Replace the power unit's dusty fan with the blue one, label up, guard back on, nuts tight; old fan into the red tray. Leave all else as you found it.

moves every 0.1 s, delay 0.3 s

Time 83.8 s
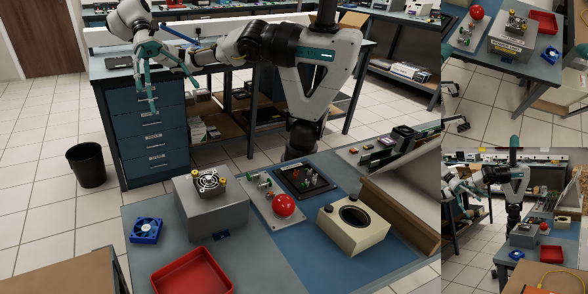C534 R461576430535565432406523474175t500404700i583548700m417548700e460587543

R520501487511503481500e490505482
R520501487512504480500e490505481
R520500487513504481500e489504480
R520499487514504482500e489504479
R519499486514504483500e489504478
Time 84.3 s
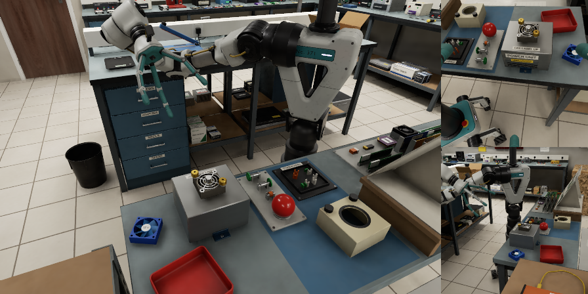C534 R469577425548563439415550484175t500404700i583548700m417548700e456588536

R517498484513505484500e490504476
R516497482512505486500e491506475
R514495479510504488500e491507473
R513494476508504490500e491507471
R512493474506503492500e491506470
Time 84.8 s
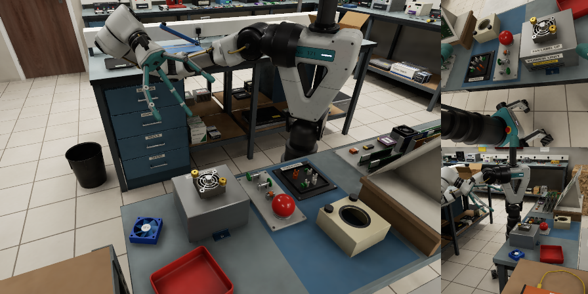C534 R478578420561560448431572502175t500404700i583548700m417548700e450588526

R512491472505503494500e491505468
R513489470504503495500e491503466
R514487468504503496500e490500464
R516486467504503497500
R517485467504502498500
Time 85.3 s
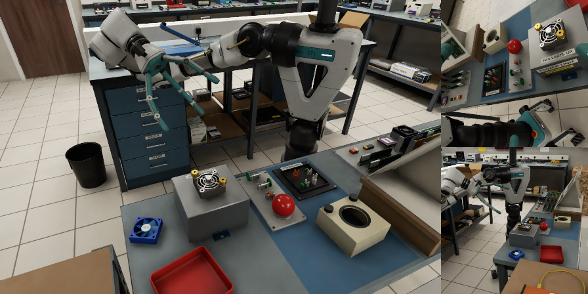C534 R484575410567557453443581515175t500404700i583548700m417548700e446589513

R519485467504502499500e491489464
R520485468504502500500e491485465
R521485468505502501500e491481466
R522486469505502503500e492478465
R522487469505502504500e493475466
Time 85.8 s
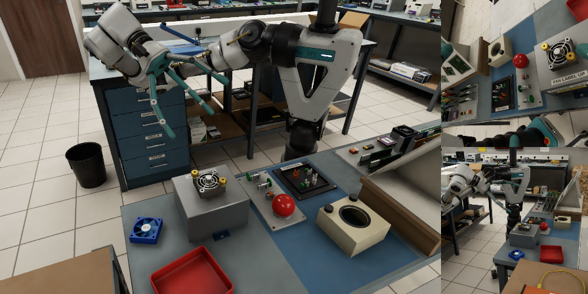C534 R490570396568557454447582523175t500404700i583548700m417548700e441587495

R522489471505502505500e494472467
R522491472506503506500e495469469
R521493472506503508500e496466470
R519494473505503510500e498463472
R517495475505503511500e499462474
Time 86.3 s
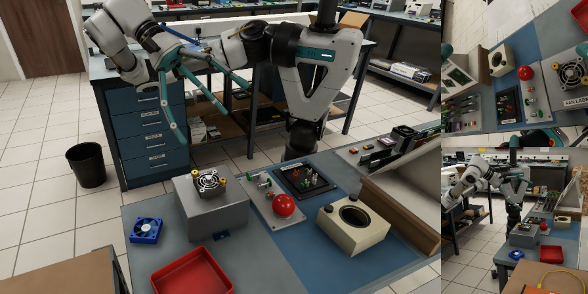C534 R499565382565563458444577531175t500404700i583548700m417548700e438577478

R514496476505504511500e500461478
R511497478505505512500e502459479
R508497479504506512500e503459483
R506497481503506513500e504460486
R502497482503507513500e505460489
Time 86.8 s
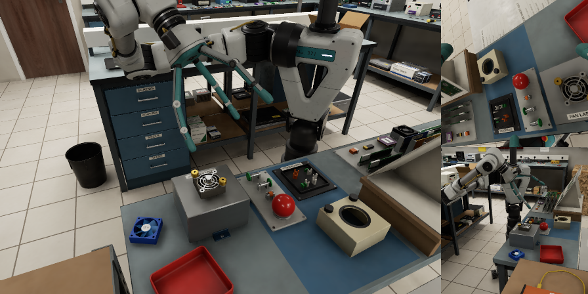C534 R506564371553575461436566540175t500404700i583548700m417548700e438560464

R499496484503507513500e507458490
R496495485502508513500e508460492
R494495487501508513500e508462495
R492494488501508513500e509463498
R489493489501508512500e509465499
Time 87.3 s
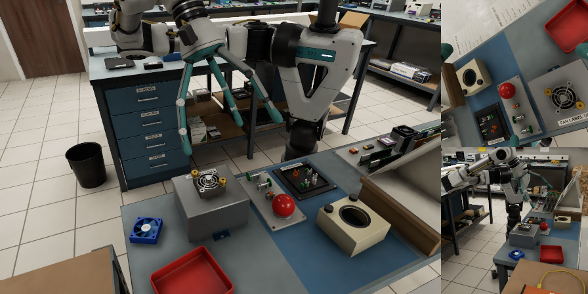C534 R506564362534586462429550549175t500404700i583548700m417548700e440542457

R488491490500508511500e510466500
R488491492500508511500e509470502
R487492494500508511500e509473502
R486492494500508510500e509475503
R486490495499507509500e508477505
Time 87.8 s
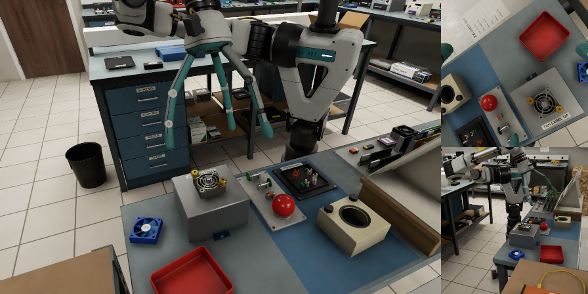C534 R501562356513591461427536559175t500404700i583548700m417548700e445525455

R488490497499506508500e507480505
R489490498499506507500e506484504
R490492498499505506500e506485504
R492493498499504505500e505488504
R493494499499503504500e504490504
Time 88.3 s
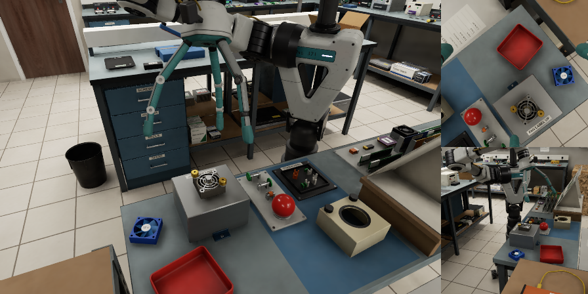C534 R493559354496591459430526566175t500404700i583548700m417548700e449513455

R496494499499503503500
R498496500
R500497500500501501500
hold
hold
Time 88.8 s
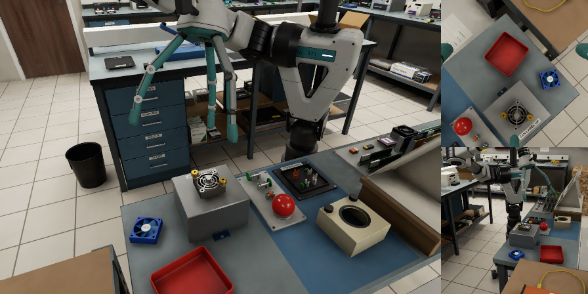C534 R488556353487590459433523570175t500404700i583548700m417548700e452507457

hold
hold
hold
hold
R503498501
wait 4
R502500501500504498500t500504500i497498500m503498500
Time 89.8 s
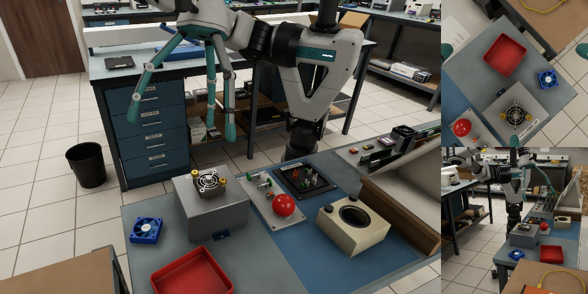C534 R488555353486590459433522571175t500404700i583548700m417548700e452507456

R502502503500510495500t500509500i492495500m508495500
R501506505500518491500t500512500i490494500m510494500
R500509507500526488500t500511500i490495500m510495500
R500512509500533485500t500511500i490495500m510495500
R500514510500539483500t500511500i491495500m509495500
R500515510500542482500t500511500i491494500m509494500e498502503
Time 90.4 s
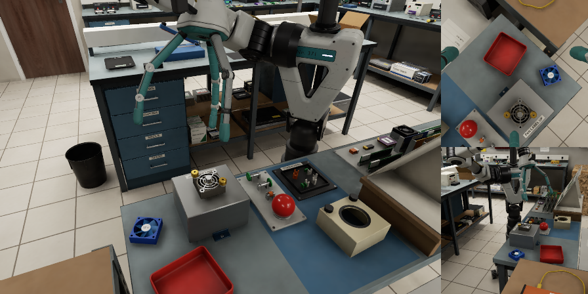C534 R488556354486591460442525577160t500414700i575543700m425543700e452507456

R500515510501544482500t500511500i491494500m509494500
R500514510501545483500t500511500i490494500m510494500
R500514511502545484500t500511500i490495500m510495500
R500515511502545485500t500511500i490495500m510495500
R500515511502545486500t500511500i490494500m510494500e498502502
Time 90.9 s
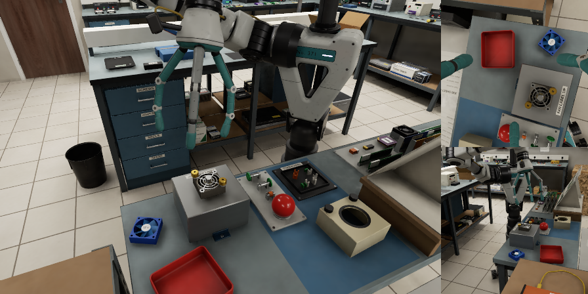C534 R487563358489594468500532595123t500433700i559534700m441534700e451508457

R500515511502546487500t500512500i490494500m510494500e499501502
R500515511503546488500t500512500i490494500m510494500e499501502
R500515511503546489500t500512500i490494500m510494500e499502500
R499515510504546489500t500512500i490494500m511494500e499502500
R500515510504547490500t500512500i489494500m511494500
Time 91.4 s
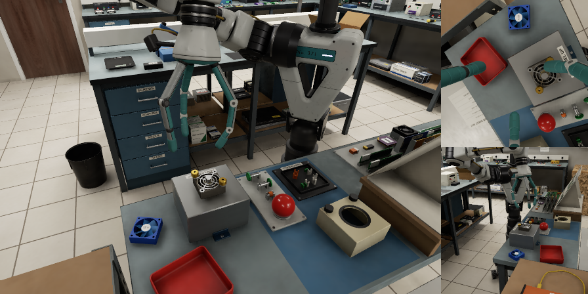C534 R487570363492597478566522572085t500452700i543525700m457525700e451508457

R500516510504547491500t500513500i489494500m511494500
R500516510504547493500t500512500i489494500m511494500
R500517511505547494500t500506500i495497500m505497500
R500518511505547494500t500503500i495497500m505497500e500500500
R500521511505545495500t500505498i495497498m505497498
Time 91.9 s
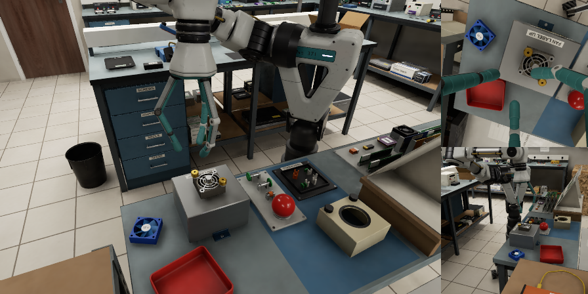C534 R486577368496599488599506511045t500473700i526515700m474515700e451508457

R499525509505540496500t500511497i487493496m513493496
R500528508504533497500t500499500i499499500m500499500
R501526505503521499500i503502502m496502502
R501520503502511500500
R502512501
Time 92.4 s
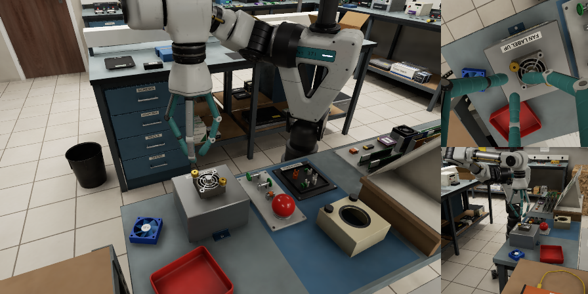C534 R485587373499600497584499446018t500486698i514508698m487508698e451508457

R502506500500501500500
hold
hold
hold
R501502500500505500500
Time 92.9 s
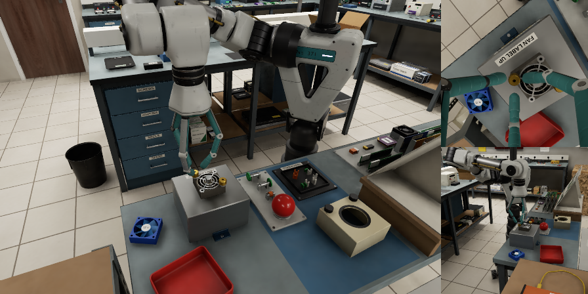C534 R485595375500600500572500431026t500481699i516510700m483510700e450511455

R501506500500509500500t500502500i497498500m503499500
R501511500500508500500t500504500i496497500m505497500
R501512500500505500500t500504500i495497500
R501509501t500504500i495497500m505497500
Rt500504500i495497500m505497500
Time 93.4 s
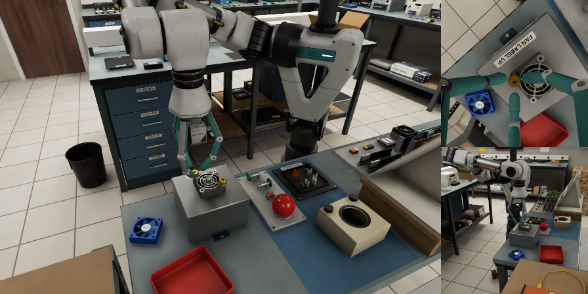C534 R485597375500600500568500426023t500482699i515509700m485509700e450511455

R501500501t500501500i498499499m502499499
Rt500505498i492495496m508495496
Rt500510496i485491493m515492493
R501499500500498500500t500508497i487492495m513493495
R501499500500486500500
R501499500500471500500
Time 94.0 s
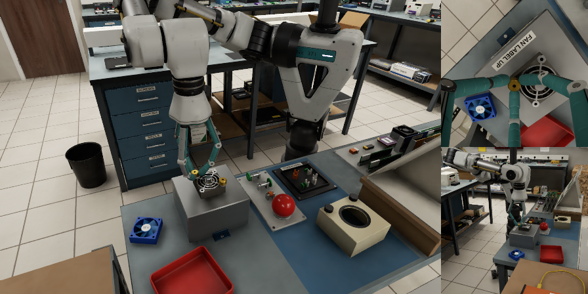C534 R485600375500600500565500424013t500487699i511507699m489506699e450512455

R501499501499454500500e496508501
R501499501499442500500
R501499501500435500500
R501499500500432501500
R501499500500431501500t500509497i486491494m515493494
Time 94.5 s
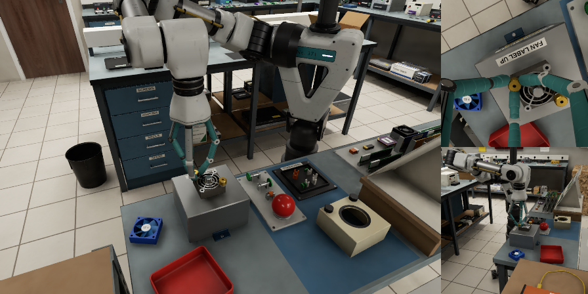C534 R485600375500600500589500454013t500487699i511507699m489506699e449514455

R501499500500431500500t500510496i484490493m516492493e495511501
R501499500500431500500t500511496i482488492m518490493
R502499500500431500500
R502499500500430500500
R501499500499430500500m518491493e497511499
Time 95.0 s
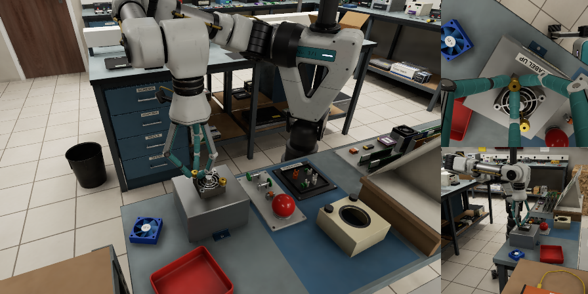C534 R485600375500600500586500552012t500488698i510507699m489506699e447519455

R501499500499431500500
R501499500499431500500
R501499500500431501500
R502499500500431501500e497509500
R502499500500431500500
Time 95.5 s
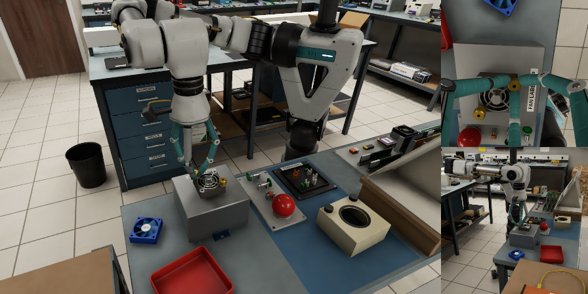C534 R485600375501600500498500600012t500487698i510506699m489506699e445523454

R502499500500431500500
R501499500500431500500e497510500
R502499500500431500500
R502499500500430500500e498507501
R502499500500430500500i483490493
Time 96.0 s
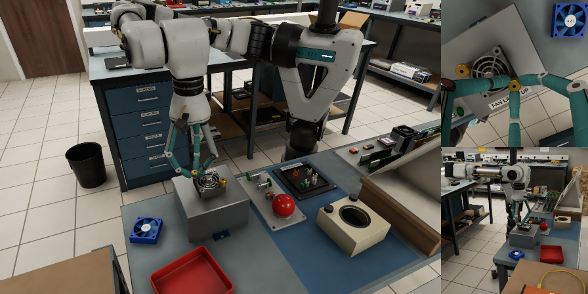C534 R485600375500600500413500549012t500487698i510506699m489506699e444528454

R502499500500431500500
R502499500500431500500e498508500
R501499500500431500500
R501499501500432500500
R502499501500440500500
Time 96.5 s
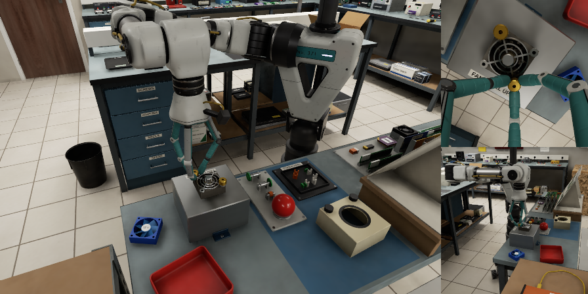C534 R485600375500600500414500449012t500487698i510507699m489506699e444531453

R502499500500451500500e499503501
R501499500500469500500t500509498i485491494m516493494
Rt500506498i488492495m513494495
Rt500507498
hold
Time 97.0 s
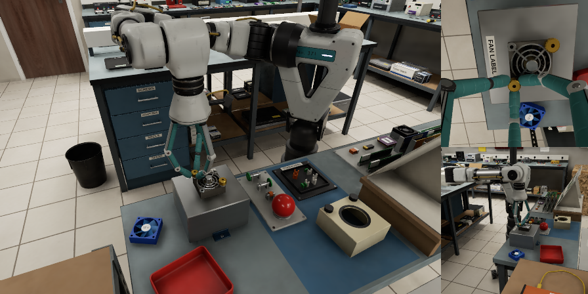C534 R485600375500600500486500401012t500487698i510506699m489506699e443533453

hold
R502498501t500504499i494496498m507497498
Rt500499500i499500500m500500501
R502497501i501500500m499500500
R501497501500502500500t500498500i501501500m499501500
R501497500500514500500t500498500i502501500m499501499
R501497500500529500500t500497500i502501499m498501499
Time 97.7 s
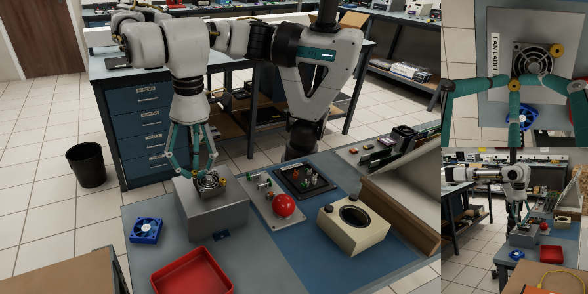C534 R485600375500600500493500400016t500485699i512507700m488507700e443533453

R502498500500546500500t500499500
R502498500500558500500t500499500i503502500m497502500
R502499501500565500500t500499500e500494503
R501499501500568500500
R502499500500569500500
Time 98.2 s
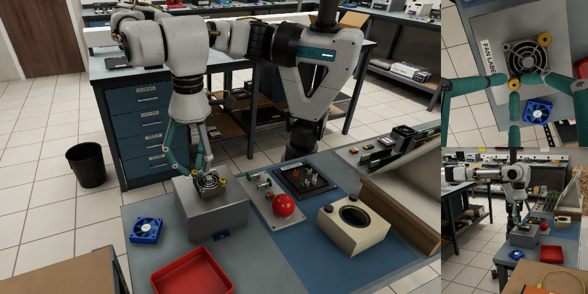C534 R485599375501600500457500410021t500483699i514508699m486508699e443532453

R501498500500569500500t500499500
R502498500500569500500e502492502
R501499501500569500500
R502499500500569500500
R502499501500569500500
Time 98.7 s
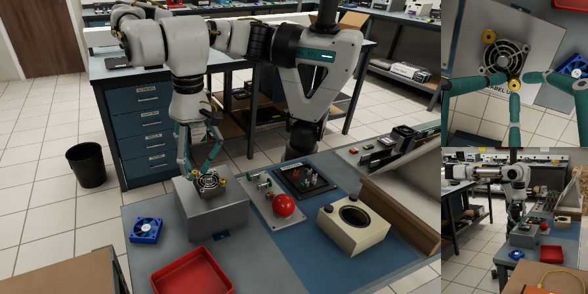C534 R485599375500600500401500490025t500481699i516510699m484510699e444530453

R501499500500569500500e502493501
R501498500500569500500
R502499500500570500500
R502499500500570500500e502490503
R501499501500569500500
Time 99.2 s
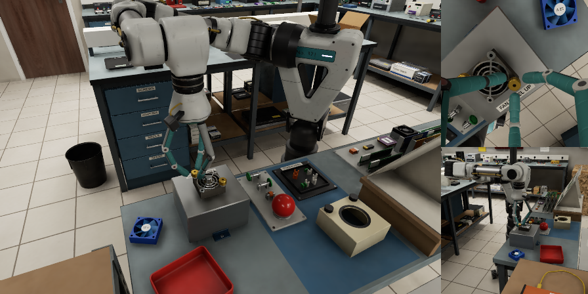C534 R485599375500600500441500581025t500481699i516510699m484510699e444526454

R501498501500569500500
R502498501500569500500
R501499500500569500500e503491501
R502499500500569500500
R501499500500569500500
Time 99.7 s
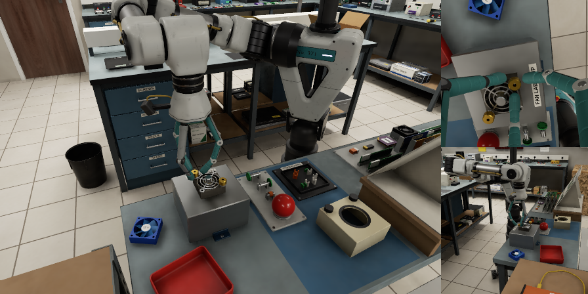C534 R485599375500600500540500592025t500481699i516510699m484510699e446522455

R502499501500569500500
R501499500500569500500e504490501
R502500500500569500500
R502500500500568500500t500501500i498499500m502499500
R502501500500560499500t500503500i496497500m504498500e504491501
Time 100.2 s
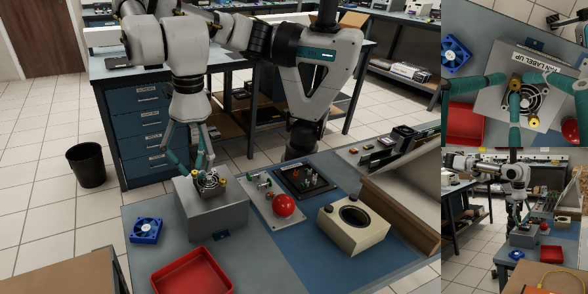C534 R485599375500600500599500512025t500481699i516510699m484510699e447518455

R501501501500547500500
R501500501500517500500t500503500i496497500m504498500
R501500501500486500500t500503500i496498500m503498500
R501499500500458500500t500503501i499500500m504497500
R501499500500442500500t500503501m499500500
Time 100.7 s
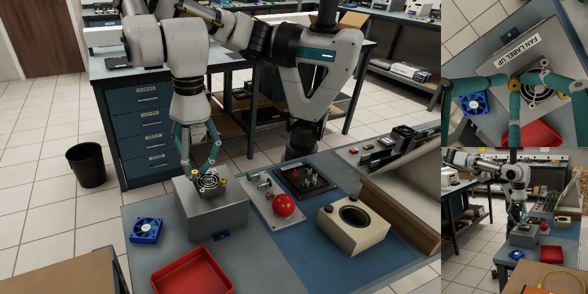C534 R485600375500600500572500431018t500484699i513507699m487508699e449513455

R501499500500435500500t500501499i495496498m504498498e494513500
R501499501500432500500t500506497i489492496m511496496
R502499500500431500500t500511495i484489493m517492494
R501499500500431501500t500512496i482488492m518491493
R501499500500431501500m518492493e496510500
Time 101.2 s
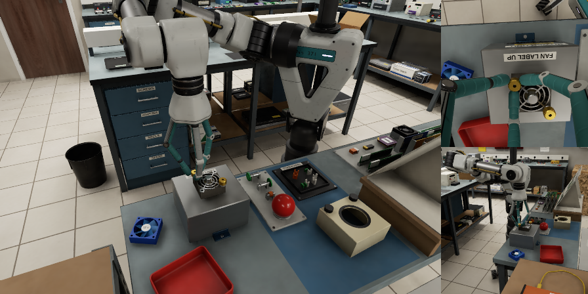C534 R485600375500600500600500492015t500486699i511508700m488506699e448516455

R501499500499431500500
R501499500500431500500
R501499500500431500500
R501499500500431500500e497509500
R501499500499431500500
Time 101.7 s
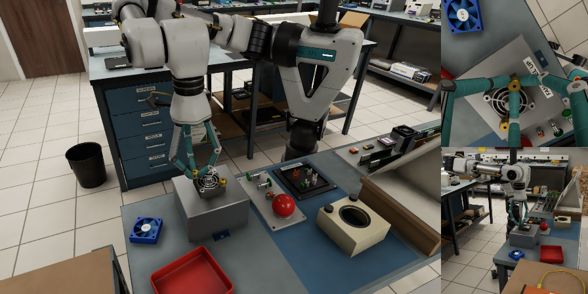C534 R485600375500600500557500582012t500487698i510507699m489506699e446521454

R501499500499431500500
R501499500499431500500
R502498500500430501500e497509500
R502499500500430501500
R502499500500431501500
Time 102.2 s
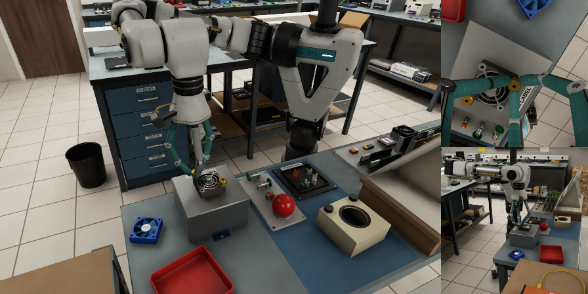C534 R485600375501600500458500591012t500487698i510507699m489506699e445525454

R501499500500431500500e497508501
R501499500500431500500
R502498500500431500500
R502499500500431500500i483488493m518493493
R502499500500431500500e498508500
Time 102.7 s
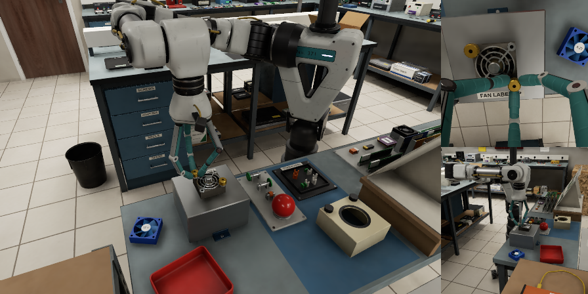C534 R485600375500600500400500510012t500487698i510507699m489506699e444529453

R502499500500431500500
R502499500500432500500
R502499500500440500500e499506499
R502499500500451500500
R502498501500469501500
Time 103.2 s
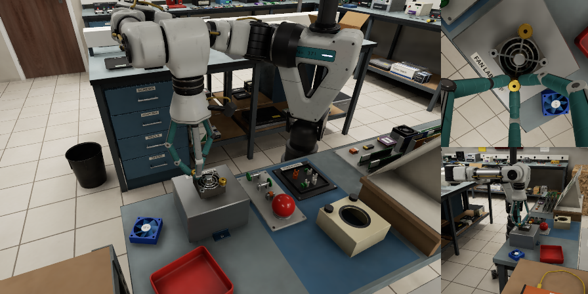C534 R485600375500600500441500419012t500487698i511506699m489506699e443532453

hold
R501499500500495500500
hold
hold
hold
